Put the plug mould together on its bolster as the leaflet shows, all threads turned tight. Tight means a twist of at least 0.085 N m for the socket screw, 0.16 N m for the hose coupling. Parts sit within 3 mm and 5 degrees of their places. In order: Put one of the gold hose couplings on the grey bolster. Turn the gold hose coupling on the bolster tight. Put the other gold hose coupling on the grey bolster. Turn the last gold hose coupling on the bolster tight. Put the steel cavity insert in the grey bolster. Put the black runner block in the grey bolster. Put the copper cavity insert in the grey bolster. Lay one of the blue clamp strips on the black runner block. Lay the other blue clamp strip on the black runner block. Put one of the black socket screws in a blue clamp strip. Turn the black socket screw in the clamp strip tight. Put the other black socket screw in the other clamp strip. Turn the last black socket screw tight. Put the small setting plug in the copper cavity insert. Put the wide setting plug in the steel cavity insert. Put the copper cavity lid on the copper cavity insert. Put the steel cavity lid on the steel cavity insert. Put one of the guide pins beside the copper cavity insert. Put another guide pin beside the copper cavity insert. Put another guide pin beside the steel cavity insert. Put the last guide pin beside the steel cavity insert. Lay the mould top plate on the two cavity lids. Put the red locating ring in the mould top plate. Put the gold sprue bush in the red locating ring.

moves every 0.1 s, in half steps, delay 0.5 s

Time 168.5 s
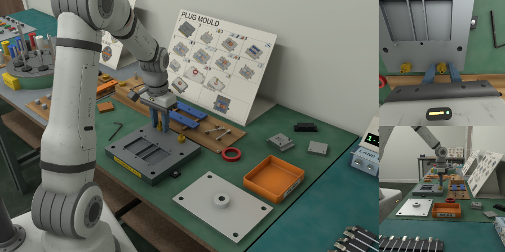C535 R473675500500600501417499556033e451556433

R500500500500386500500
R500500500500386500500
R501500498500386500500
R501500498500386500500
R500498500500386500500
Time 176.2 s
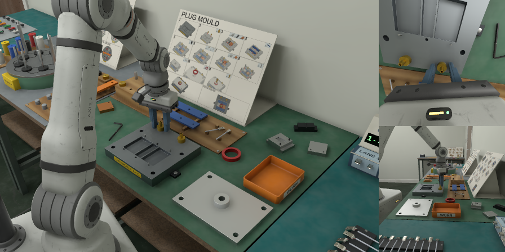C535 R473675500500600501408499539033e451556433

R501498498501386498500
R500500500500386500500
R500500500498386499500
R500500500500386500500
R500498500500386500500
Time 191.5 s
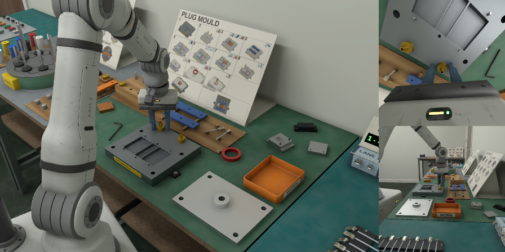C535 R473676500499600501400499499033e451556433

R500500500500388500500
R500500500500388500500
R501500498500386500500
R500500500500386500500
R500500500500386500500
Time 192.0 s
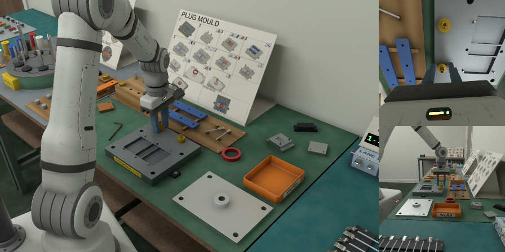C535 R473676500499600501449500414033e451556433

R500500500500394500500
R500500500500432500500
R500498500500474500500
hold
hold
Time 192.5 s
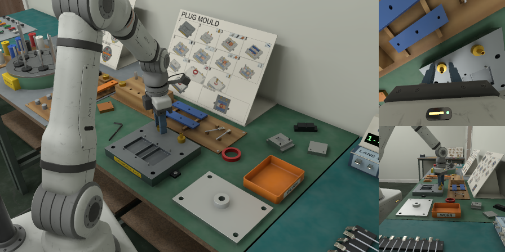C535 R473676500500600500547501411033e451556434

R500500500500500500467
hold
hold
hold
R500500500500508500500
R500500500500546500500
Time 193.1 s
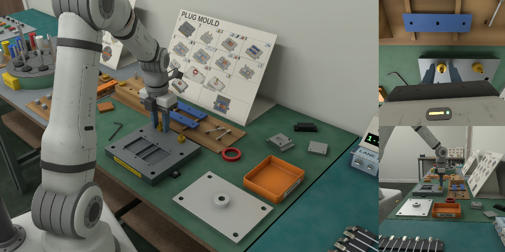C535 R473676500500600500578500437033e451556434

R500500500500586500500
R500500500500608500500
R500500500501614498500
R500500500501614498500
R500500500500614500500
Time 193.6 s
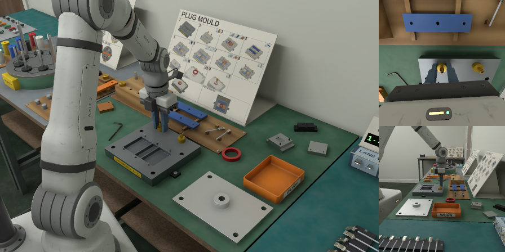C535 R473676500500600500577500436023e451556434

R500500500502614501500
R500500500502614501500
R500500500500614500500
R500500500500614500500
R499500502500614500500
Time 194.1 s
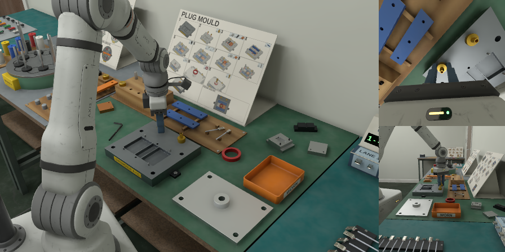C535 R473676500500600501497501400023e451556434

R499500502500614500500
R499500502500614500500
R499500502500614500500
R502500501500614500500
R502500501500614500500
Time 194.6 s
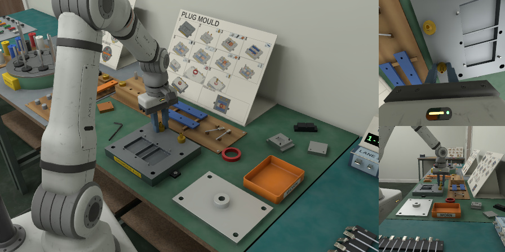C535 R473676500500600501413500450023e451556434

R502500501501614498500
R502500501501614498500
R502500501500614500500
R502500501500614500500
R502500501500614500500
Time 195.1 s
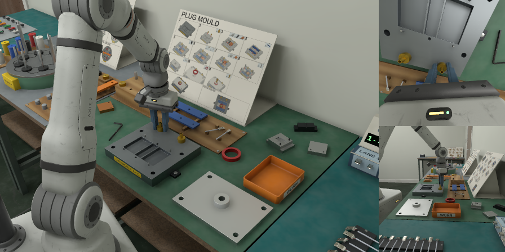C535 R473676500500600500412499548023e451556434

R500500500500614500500
R499500502500616500500
R499500502501616498500
R499500502501616498500
R502500501503616500500
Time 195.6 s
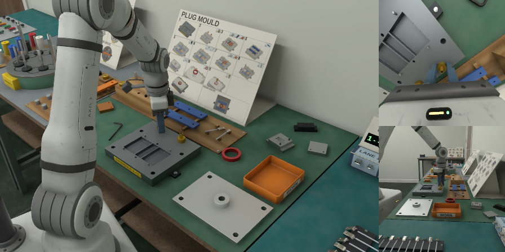C535 R473676500500600500505500600024e451556434

R501500498502616501500
R500500500500608500500
R502502501500570500500
R502502501500528500500
hold
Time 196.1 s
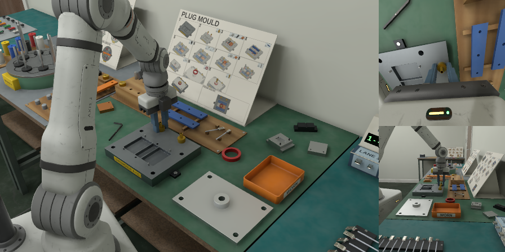C535 R473676500500600500583500556024e451556434

hold
R500502500500500500540
hold
hold
hold
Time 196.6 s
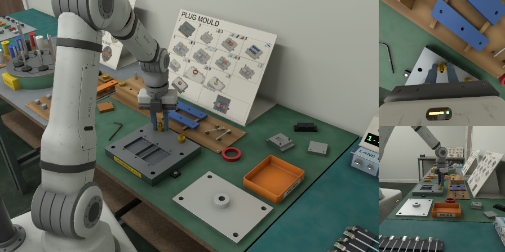C535 R473676500499600501599501488023e451556434

hold
hold
hold
hold
R500496500
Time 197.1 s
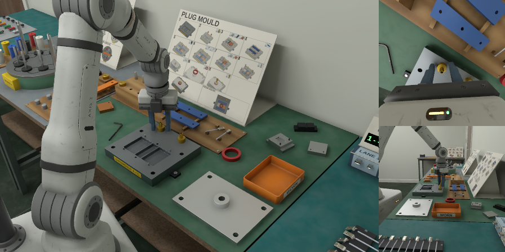C535 R473676500499600501599501488046e451556434

R500482500
R503466500
R511452499501498498500
R528448494500496500500
R564462486500488500500
R600480482500482500500
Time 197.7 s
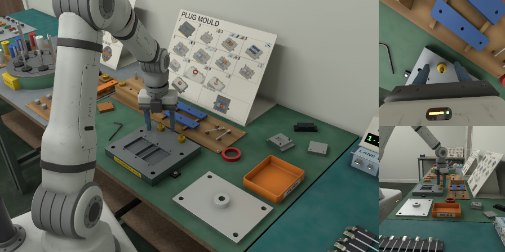C535 R473676500499600501599501488063e451556434

R622494476498476499500
R628498476498472499500
R629500474500470500500
R629502474500470500500
R629502474500468500500
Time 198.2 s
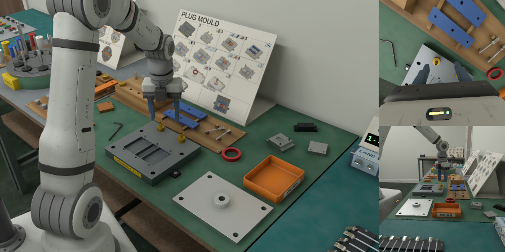C535 R479665499500600501600501492063e451553428

R628500476500468497500
R629500474500468497500
R628502476498470499500
R628506476500472500500
R621514478500474500500
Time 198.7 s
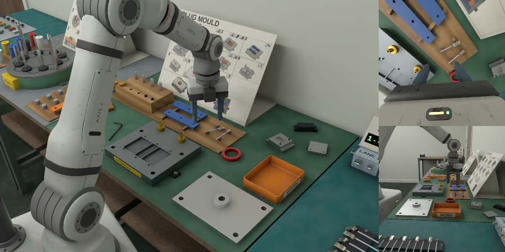C535 R512664493499600501599501516063e466558429

R599526481501478498500
R572538485500484497500
R542538492500492497500
R517532498500496500500
R503518500
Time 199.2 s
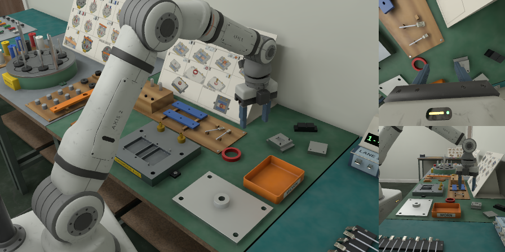C535 R546665487499600501590500543063e484567431

hold
hold
hold
R498512506
R500524510
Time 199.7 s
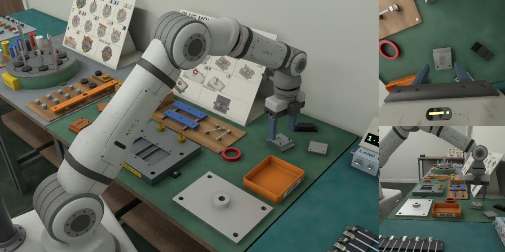C535 R563673484499600501584500554063e495577433

R500530510
R500526503501498498500
R498516499
R498506499500500500500
R500500500
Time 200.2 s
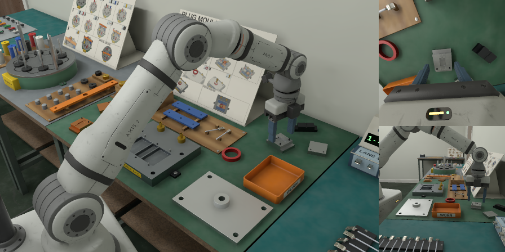C535 R563676485499600501584500554063e496578433

hold
R500498500500500500460
R500498500500500500460
R500498500500500500460
R500500500500500500460
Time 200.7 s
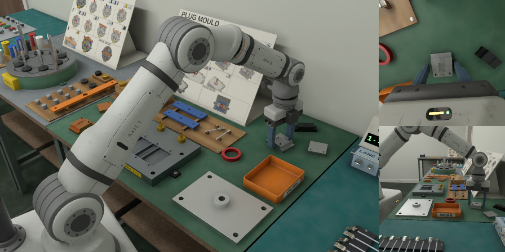C535 R563680486500600501584500555063e497580435

R500500500500500500460
R500500500500500500490
R498498499500500500490
R498484499500496500490
R493464499500492500500
R470440499501480498500
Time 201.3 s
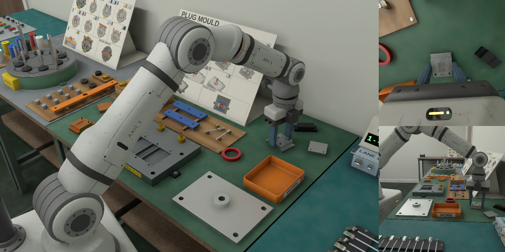C535 R563680486500600501584500555050e497580435

R440426499500468500500
R410432498500458500500
R389450499500450500500
R376468497500444500500
R373478497500440500500
R373488497499438502500
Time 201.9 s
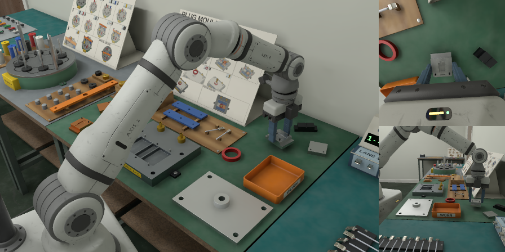C535 R561674485500600501580500560050e494576433

R372494499499436502500
R370496497500434500500
R370496497500434500500
R370496497500436500500
R372496499499436502500
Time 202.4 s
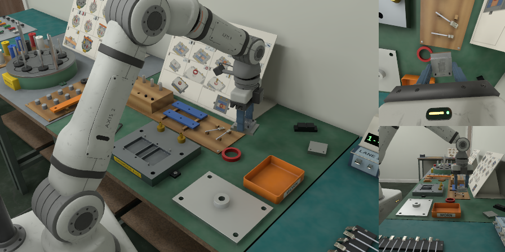C535 R532663485500600501545499589050e474560427

R372496499499438502500
R372498499500440500500
R374504498500444500500
R382510499499450502500
R404522499499462502500
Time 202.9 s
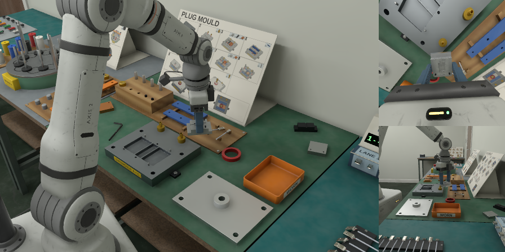C535 R499663484501600501488499599050e456551420

R429534500502472501500
R460534499502482501500
R484528500500490500500
R497514500
hold
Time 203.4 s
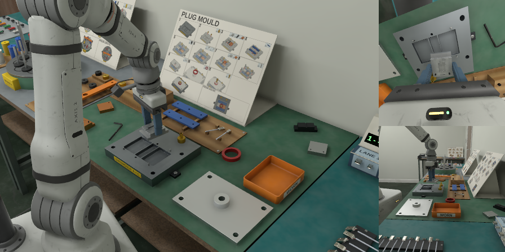C535 R466664483501600500441500580050e443548413

hold
hold
hold
hold
R500504497
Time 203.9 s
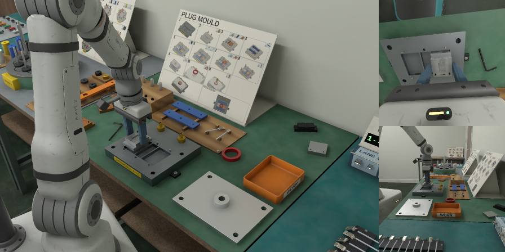C535 R457672482500600501429500570050e442548417

R501510496
R501512496
R500508497
hold
hold
hold
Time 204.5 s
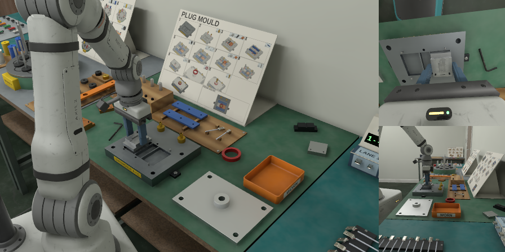C535 R457673482500600501429500571050e442548417

hold
R502504501
R500510500
R500508500
hold
hold
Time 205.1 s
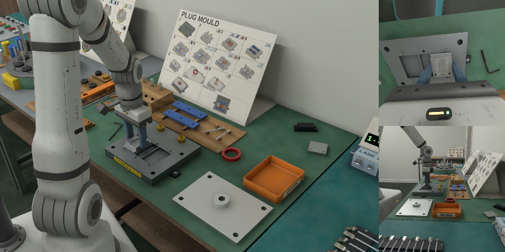C535 R457674482500600501429500571050e442549418

R500504500500500500513
hold
hold
hold
R500500500
hold
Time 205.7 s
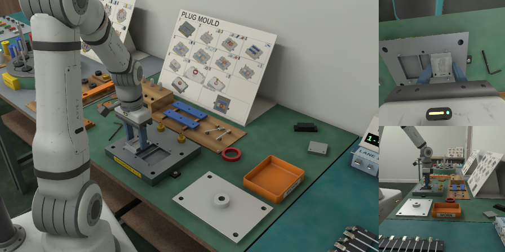C535 R457676482500600501429500571050e442549420

R500490500
R500476500
R513460503500498500500
R536452506500496500500
R569458509500492500500
R599476514501488498500
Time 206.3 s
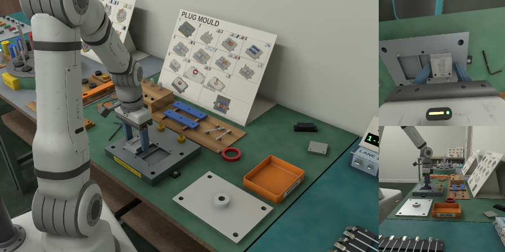C535 R457676482500600501429500571063e443549420

R619490517501484498500
R628498518501482498500
R628500518501482498500
R628502518501482498500
R628500518502482497500
